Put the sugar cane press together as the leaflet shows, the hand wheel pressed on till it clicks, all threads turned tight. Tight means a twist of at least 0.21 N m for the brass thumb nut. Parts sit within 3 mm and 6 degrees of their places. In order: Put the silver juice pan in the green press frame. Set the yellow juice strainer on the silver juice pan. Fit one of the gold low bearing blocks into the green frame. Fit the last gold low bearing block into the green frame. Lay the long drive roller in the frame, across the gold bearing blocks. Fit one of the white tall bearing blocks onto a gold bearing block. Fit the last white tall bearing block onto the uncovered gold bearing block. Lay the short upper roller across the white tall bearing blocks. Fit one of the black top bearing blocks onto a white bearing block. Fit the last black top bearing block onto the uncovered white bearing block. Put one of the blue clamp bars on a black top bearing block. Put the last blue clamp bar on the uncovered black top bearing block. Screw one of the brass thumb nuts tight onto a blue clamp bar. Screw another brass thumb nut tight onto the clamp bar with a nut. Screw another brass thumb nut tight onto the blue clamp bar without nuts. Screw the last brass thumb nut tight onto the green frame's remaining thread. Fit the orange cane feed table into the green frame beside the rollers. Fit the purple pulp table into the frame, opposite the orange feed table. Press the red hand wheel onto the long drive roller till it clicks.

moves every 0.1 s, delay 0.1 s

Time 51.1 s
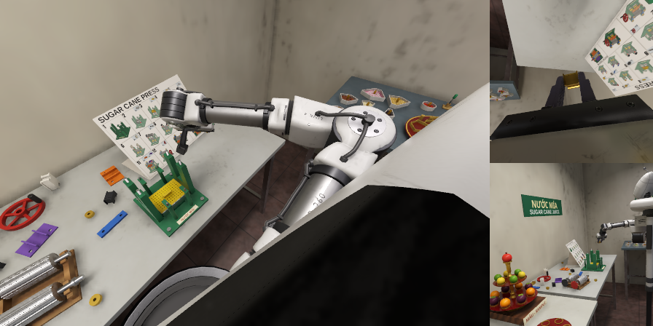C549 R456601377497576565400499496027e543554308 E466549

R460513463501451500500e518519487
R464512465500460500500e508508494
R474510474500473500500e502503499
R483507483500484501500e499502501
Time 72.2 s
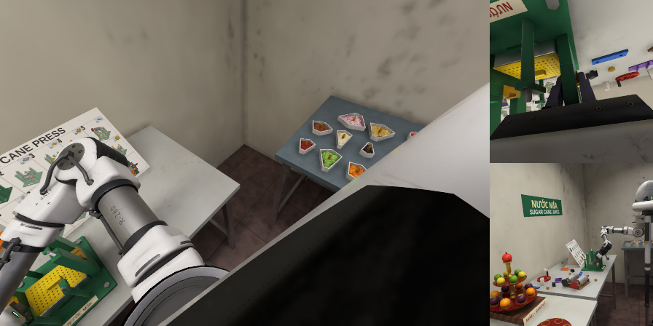C549 R353642256447574541438498422027e421568309 E466549

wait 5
R499500499500500500510
hold
hold
hold
hold
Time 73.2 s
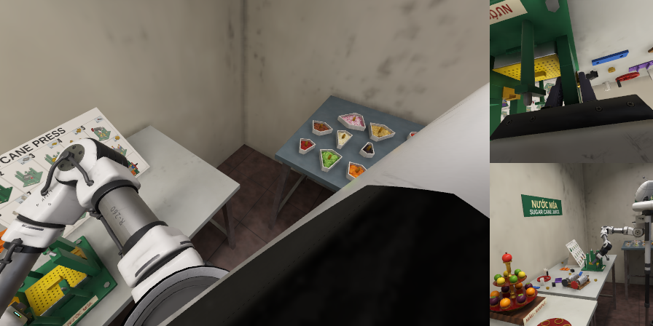C549 R353642256447574541438498422035e421568309 E466549

hold
hold
R500500500
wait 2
R500487500
R500472500e504481501
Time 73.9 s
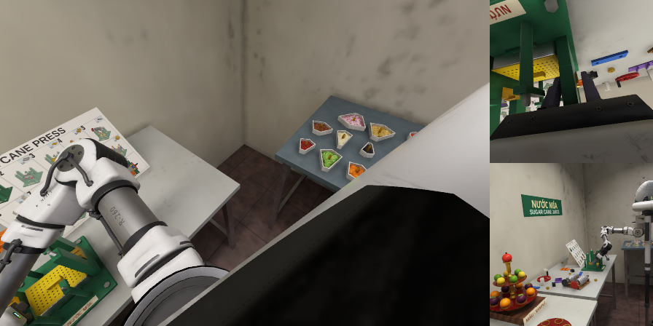C549 R353642256447574541438498422037e421568309 E466549

R500454500e508471503
R499442500e511466503
R499437501e513466503
R499440500e513468502
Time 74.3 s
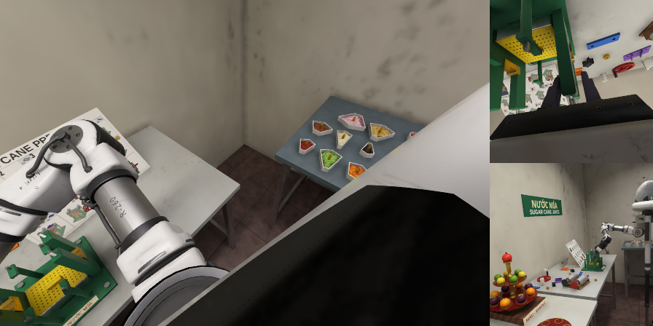C549 R353623256446574541438498422037e423559310 E466549

R500454500
R500470500
R499486501
R499495501
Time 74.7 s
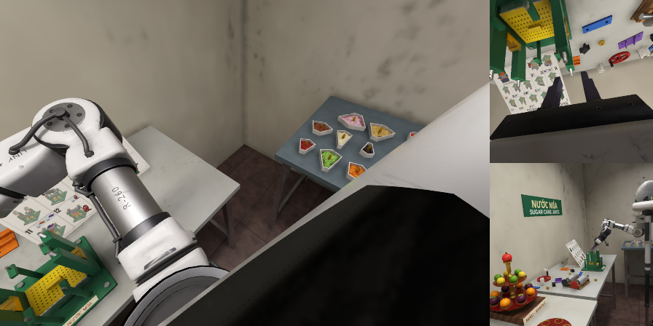C549 R353606256447574541438498422037e428549310 E466549

hold
hold
hold
B497504500
B491511500
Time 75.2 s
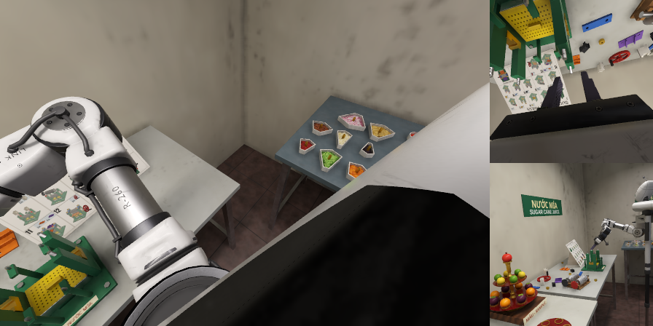C549 R353605256447574541438498422037e428548310 E466549

B484519500
R500500498500500499500 B478526500
B473532500
B469536501
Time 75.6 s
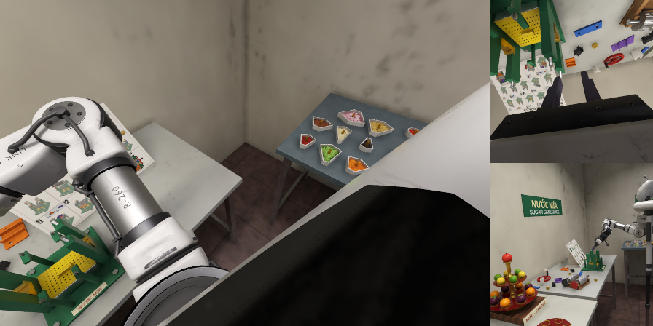C549 R353605256447574541438499422037e428548312 E466549

B466540501
B465542500
B464542500
B465540500
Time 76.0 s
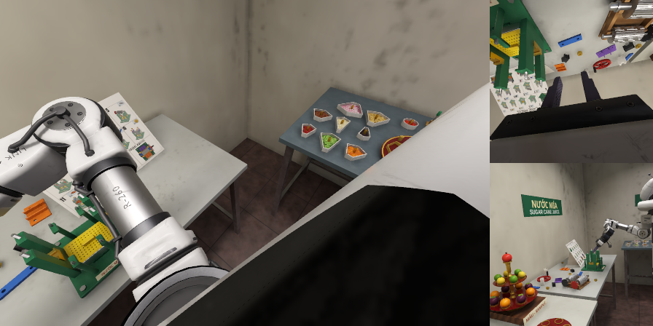C549 R353605256447574541438499422037e429548313 E466549

R500500500 B468538501
B472534500
B476528500
B482521500
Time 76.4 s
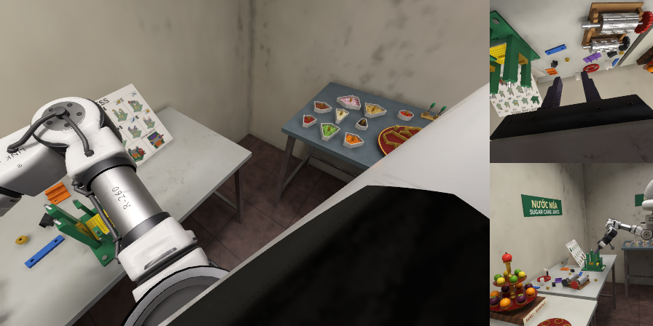C549 R353605256447574541438499422037e428548312 E466549

B488514500
hold
hold
hold
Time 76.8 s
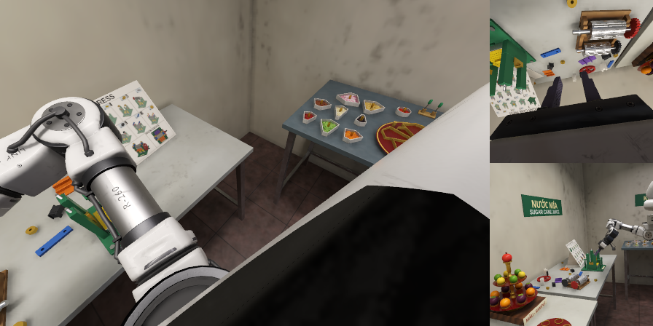C549 R353605256447574541438499422037e428548310 E466549

hold
hold
hold
hold
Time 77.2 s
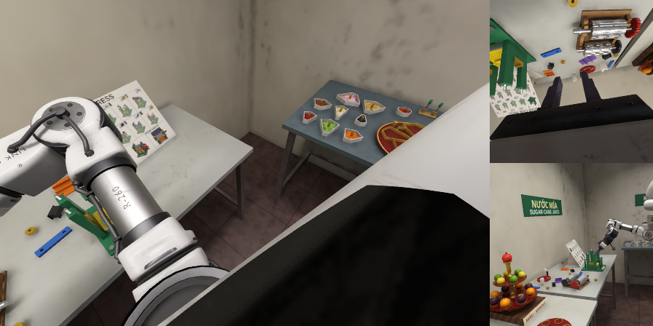C549 R353605256447574541438499422037e428548310 E466549

E501500
E514500
E540500
E575500
E608500
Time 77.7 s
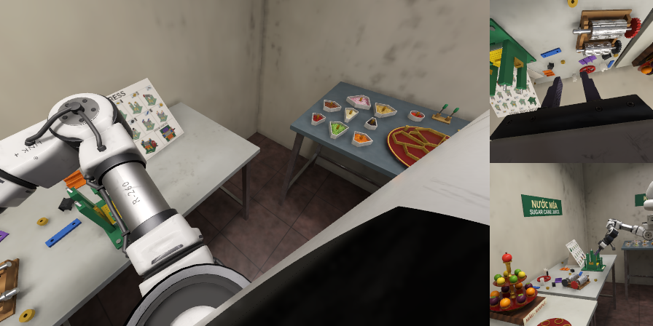C549 R355605267451574545432499427037e434548315 E470549

E633500
E647500
E647500
E633500
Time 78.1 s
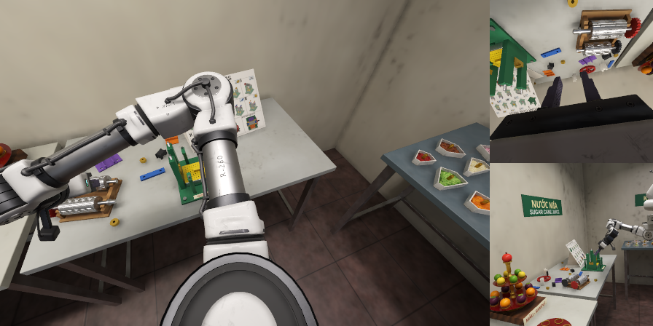C549 R393605332480574564404499472037e486548333 E501549

E606500
E570500
hold
hold
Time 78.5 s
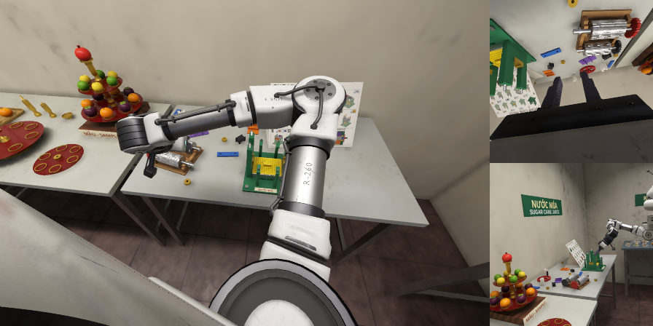C549 R445605364509574566401499515037e530548326 E525549

hold
hold
hold
hold
R495506506498504504534
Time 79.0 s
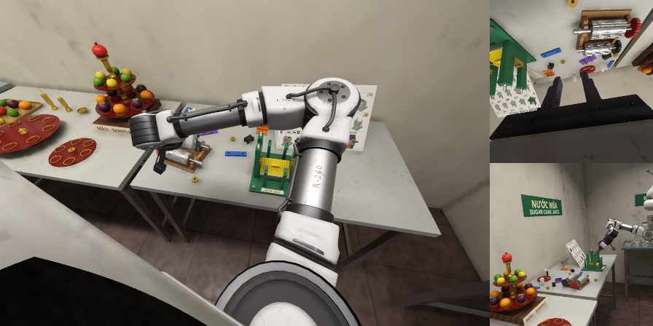C549 R450605365511574566402499518037e533548325 E527549

R489512512496510509500
R481521520492520517500
R476526524489530523500
R474529526487539527500e474540515
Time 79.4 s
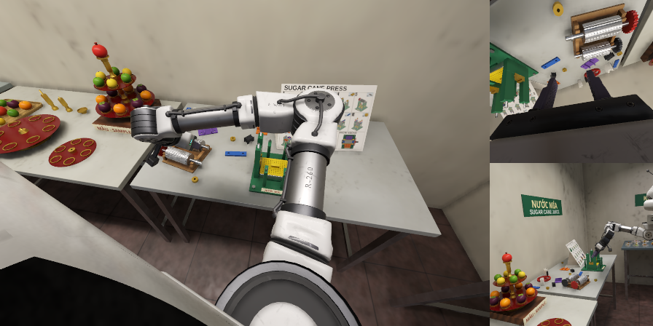C549 R444611371510581558409485537064e530554328 E527549

R474529525485544527500e473539512
R475527523485546524500e468536510
R475526523484547521500e465533509
R475526523484549517500e460526505
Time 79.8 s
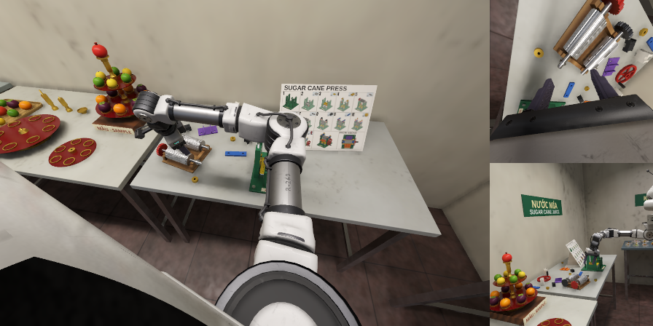C549 R434622382507594533457473586071e518571334 E527549

R475526524483549514500e453523503
R475525524485544510500e450517500
R477522523487536506500
R482517518492525503500
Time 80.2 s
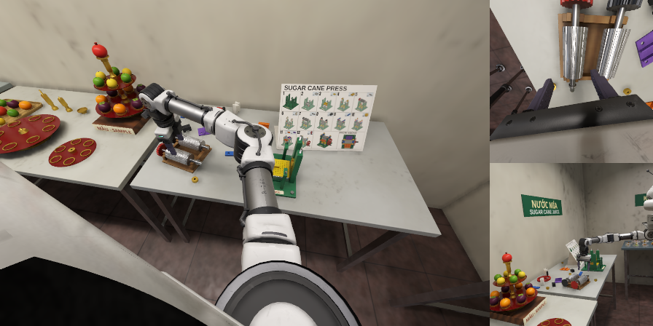C549 R424633392502600507523493597071e499580335 E527549

R488511512495515502500
R494505507
R498501503500502500500
R500499501
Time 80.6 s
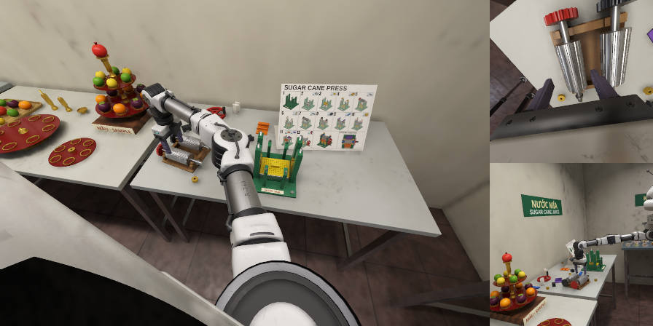C549 R420637396500600499541501591071e485582334 E527549

hold
hold
hold
hold
R499512502
